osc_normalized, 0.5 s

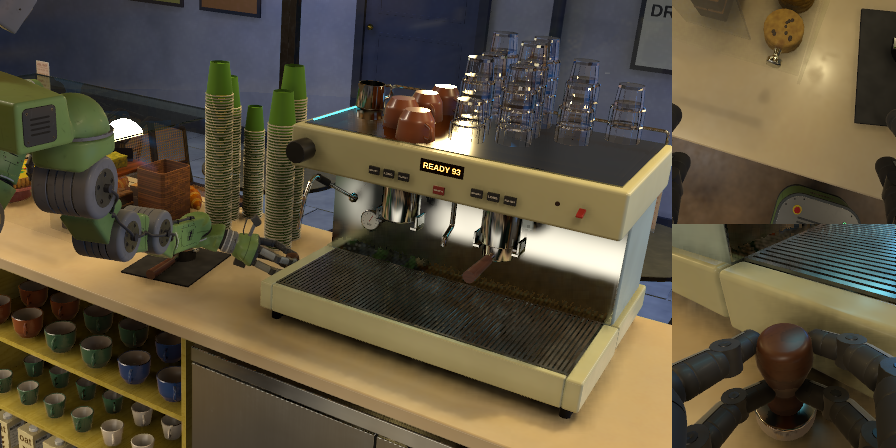R 754 -210 70, 55 -76 -34, -81 -59 0, 27, tips 19 -21 146, 18 22 146, -18 15 145, -18 -14 144. L 489 312 254, 45 12 -88, 26 -96 0, 126, tips 18 74 147, 18 -74 147, -18 -74 147, -18 74 147. Camera -868 -1275 901, 81 47 -35, 52 -85 6

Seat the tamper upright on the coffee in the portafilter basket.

[-0.018, 0.137, 0.186, 0.005, -0.013, 0.129, 0.82, -0.001, 0.010, -0.007, 0.000, -0.016, -0.016, 0.000, -0.015, -0.012, 0.000, 0.017, -0.016, 0.001, -0.002, 0.000, 0.000, 0.000, 0.000, -1.00, 0.000, 0.000, 0.000, 0.000, 0.000, 0.000, 0.000, 0.000, 0.000, 0.000, 0.000, 0.000]
